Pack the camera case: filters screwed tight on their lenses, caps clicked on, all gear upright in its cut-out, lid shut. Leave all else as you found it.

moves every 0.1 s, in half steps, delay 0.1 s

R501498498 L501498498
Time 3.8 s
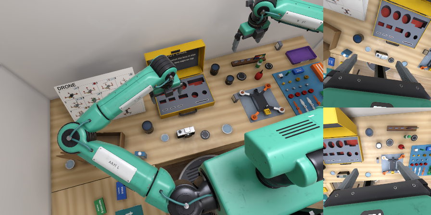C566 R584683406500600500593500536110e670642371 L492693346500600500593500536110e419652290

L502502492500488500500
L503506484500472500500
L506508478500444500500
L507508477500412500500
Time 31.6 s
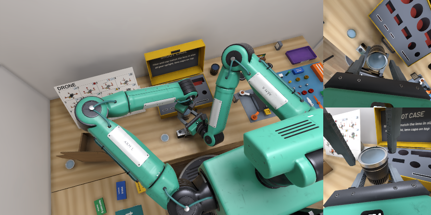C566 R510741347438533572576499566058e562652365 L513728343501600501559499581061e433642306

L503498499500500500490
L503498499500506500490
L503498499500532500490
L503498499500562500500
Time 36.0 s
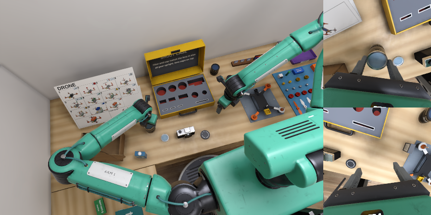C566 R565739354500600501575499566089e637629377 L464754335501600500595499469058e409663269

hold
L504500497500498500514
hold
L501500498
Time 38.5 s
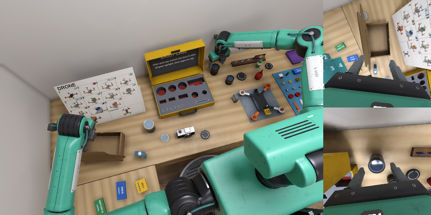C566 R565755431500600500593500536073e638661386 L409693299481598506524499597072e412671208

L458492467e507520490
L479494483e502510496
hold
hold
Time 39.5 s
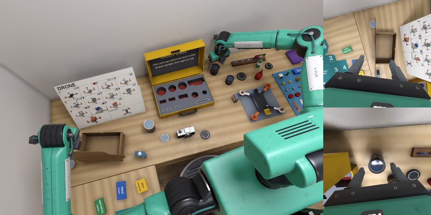C566 R565755431500600501593500536073e638661386 L398692291480598504516500599072e414676204

hold
hold
R501514498
R502528496
R504534497
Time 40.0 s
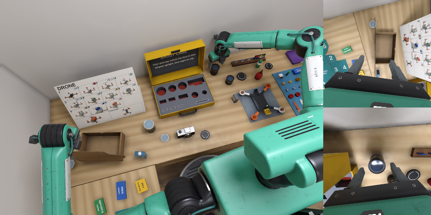C566 R565756431500600501593500536073e638662386 L398691291480598504516500599072e414676204

R503530499
R503522499
R503514499
R503504499500500500500
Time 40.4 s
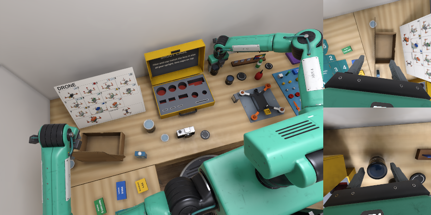C566 R565762431500600501593500536073e636666386 L398691291480598504516500599072e414676204

hold
hold
R503498499500500500460
R503498499500500500460
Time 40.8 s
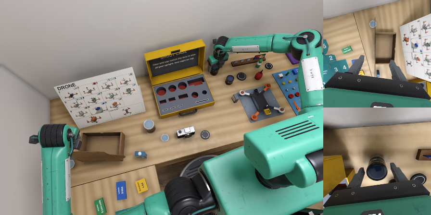C566 R565763431500600501593500536073e636666386 L398691291480598504516500599072e414676204

R503498499500500500460
R501498498500500500490
R501498498500500500490
R503498499500500500490
R503498499
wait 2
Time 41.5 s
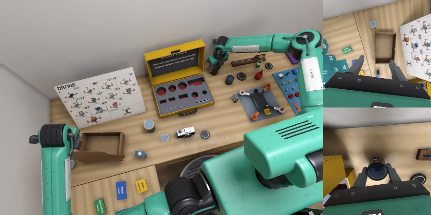C566 R565763431501600500593499536053e636666387 L398691291480598504516500599072e414676204

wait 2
R502478496e498486499
R501454489e506468496
R493426463
R487414430
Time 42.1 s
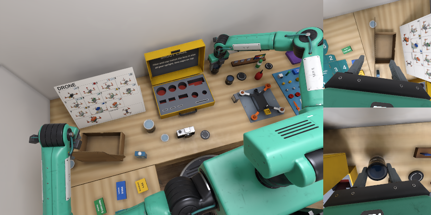C566 R565757429501600501593499536053e637663386 L398691291480598504516500599072e414676204

R481426400
R479450381e514454489 L504498497
R477474373e503466493
R474486370e488474497
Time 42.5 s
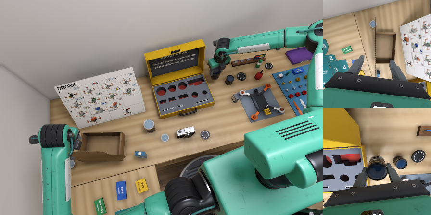C566 R560744408501600501593499536053e642652384 L398692291480598504516500599072e414676204

R475492368e479476499
R476496366e473480500
R476498366e459486502
R475504368e449490504
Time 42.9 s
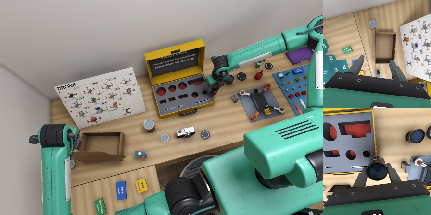C566 R555744381501600501593499536053e638646383 L398692291480598504516500599072e414676204

R476516371e435502506
R478532379e425514508
R483556401e424534510
R490574429e433550510
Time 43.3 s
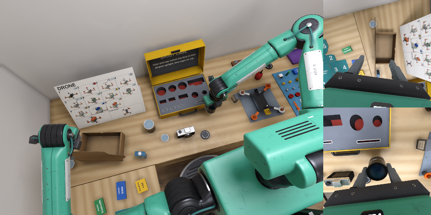C566 R550749355501600501593499536053e625646384 L398691291480598504516500599072e414676204

R497570461
R501550485
R504530497
R503516499
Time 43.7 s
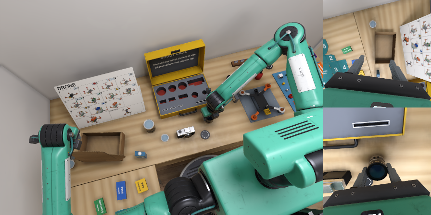C566 R548763348501600501593499536053e615655386 L398692291480598504516500599072e414676204

hold
hold
R503502499
hold
R503502499500500500514
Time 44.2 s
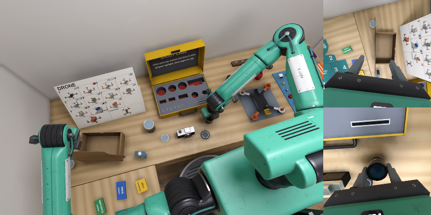C566 R548764348500600501593499536053e615657386 L398692291480598504516500599072e414676204

hold
hold
hold
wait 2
R503496499
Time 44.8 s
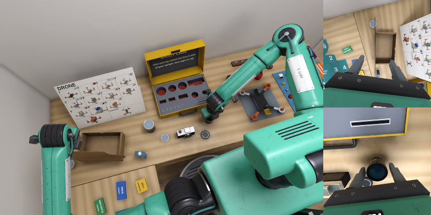C566 R548764348501600501593499536067e615657386 L398692291480598504516500599072e414676204

R503484499
R503468499
R501448498
R503436499
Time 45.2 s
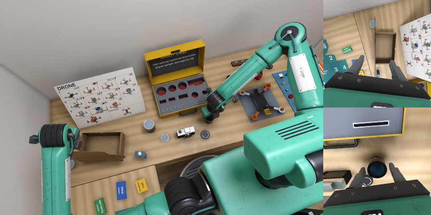C566 R548760348500600501593499536067e616655386 L398692291480598504516500599072e414676204

R502442501e509458491
R503460499
R501480498
R503492499
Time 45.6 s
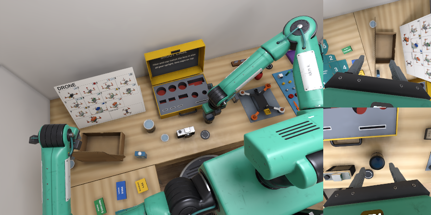C566 R548749348501600501593499536067e619647385 L398692291480598504516500599072e414675204

hold
hold
B499500501
B493501511
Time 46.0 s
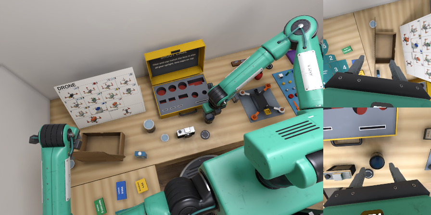C566 R548749348501600501593499536067e619646385 L398692291480598504516500599072e414676204

B482503528
B473504543
B469505548
L503496493502500501500 B474504541
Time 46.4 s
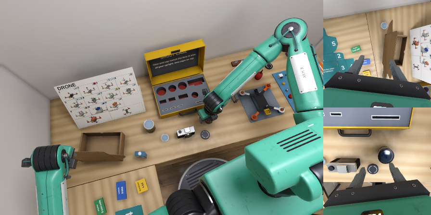C566 R541749338501600501590499544067e610646381 L397692267479598502507500600072e419676186

B484503525
hold
hold
R500502504 L500500504
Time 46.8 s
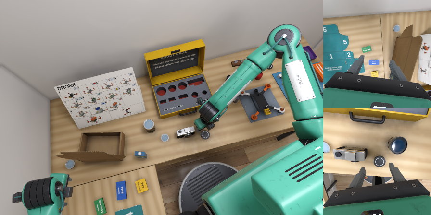C566 R537749330501600501587499550067e602646377 L398691251479598501501499600072e425675167

hold
R503494490502500501500
hold
hold
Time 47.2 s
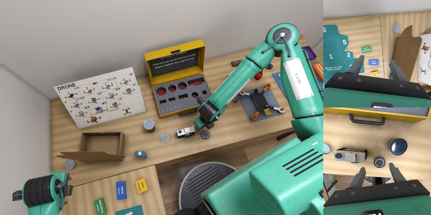C566 R537749330500600501587499550067e601646377 L397692250479598501501499600072e426676167

hold
hold
hold
L491514500500498500497
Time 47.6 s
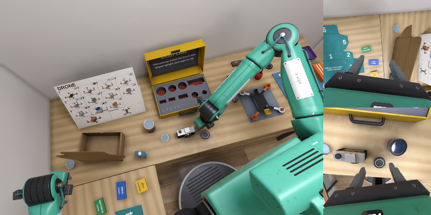C566 R537749330500600501587499550067e601646377 L397692251479598501501500600072e426676167

L480536506499494497500
L462564510501482489500
L448586515503466479500
L443598517508446470500
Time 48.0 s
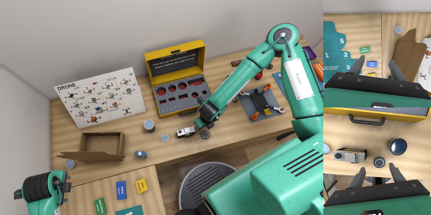C566 R537749330500600501587499550067e601646377 L391702253485599499492500600069e425675168

L443600521511432463500
L446598525520420459500
L445596527527412458500
L443594530536408462500
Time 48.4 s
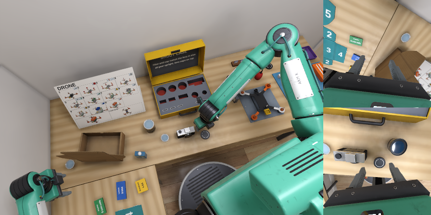C566 R537749330500600501587499550067e601646377 L379723258512599508444500583069e422671173

L440592533542408467500
L434590539547410476500
L432590545548414483500
L433590552545422490500
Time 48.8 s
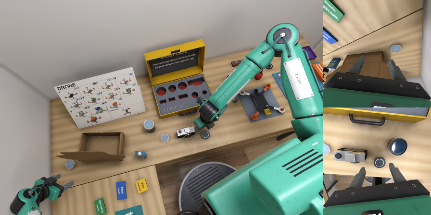C566 R537749330500600501587499550067e601646377 L366743265516587547405500532069e421671175

L437586556538436496500e472496558
L448578562526454501500e470504577
L462566561514472502500e472520582
L481546553508486502500
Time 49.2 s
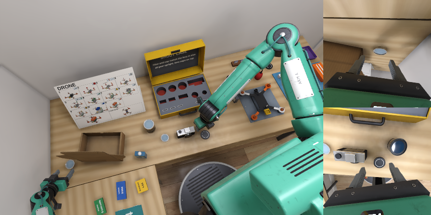C566 R537749330500600501587499550067e601646377 L353761277495574567400501492069e417671185

L493522537
L500506518
hold
hold
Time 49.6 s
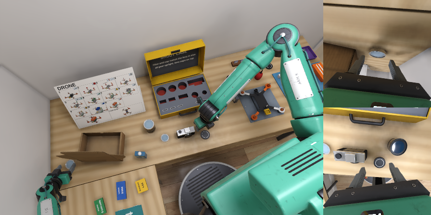C566 R537749330500600501587499550067e602646377 L351767283492572569401501488069e414675194

hold
L505506504
L505516509
L502520510
L500518509
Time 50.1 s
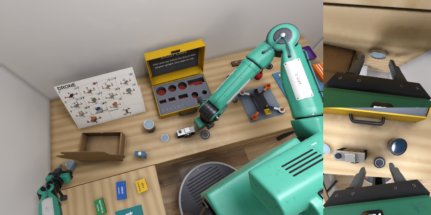C566 R537749330500600501587499550067e602646377 L351769285492572569401501488069e414676196

L503510508
L503506504
hold
L503498499
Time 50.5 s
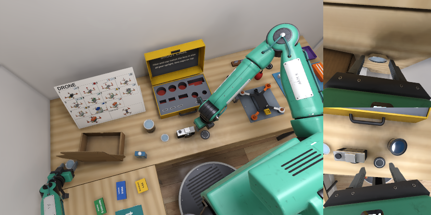C566 R537749330500600501587499550067e602646377 L351772286492572569401501488069e413677199

hold
L503496499500500500460
L503496499500500500460
L503496499500500500460
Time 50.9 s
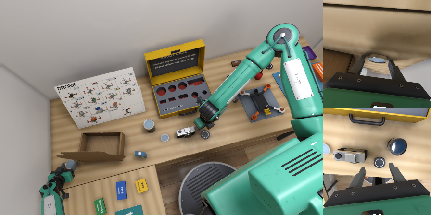C566 R537749330500600501587499550067e602646377 L351772286492572569401501488055e413677199

L503496499499500502490
L503496499499500502490
L503496499500500500490
hold
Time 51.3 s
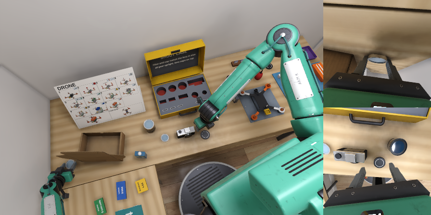C566 R537749330500600501587499550067e602646377 L351772286492572569401500488052e413677199

hold
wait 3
L503486493
L506478483
L510480460500494500500
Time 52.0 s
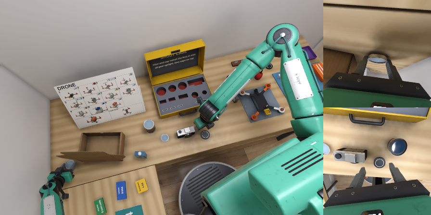C566 R537749330500600501587499550067e602646377 L351771285492572569401501488052e413677198

L515490445500490500500
L515494436502488501500
L516498439500488500500
L513504451500490500500
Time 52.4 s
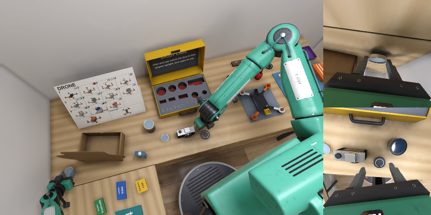C566 R537749330500600501587499550067e602646377 L354769274487572568402500481052e416675187

L508510469
L505512485
L503510495
hold
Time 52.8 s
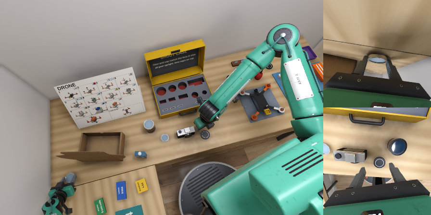C566 R537749330500600501587499550067e602646377 L355772268485572568403501478052e418675182

hold
L504498500500500500517
hold
hold
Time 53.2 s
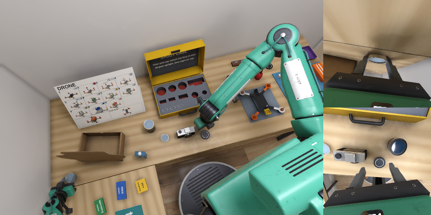C566 R537749330500600501587499550067e602646377 L355772268485572568403501477064e418675182

hold
hold
L503488499494498499500
L503480499488496497500
L501482498478492494500
